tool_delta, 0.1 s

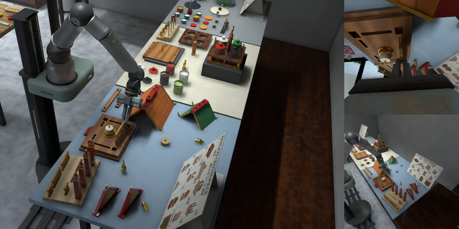R -112 1170 1259, -18 79 -59, 96 0 -28, 7. Base. Camera 2149, 6 66 75, 100 -10 0

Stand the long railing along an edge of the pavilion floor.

R504500505500500500493
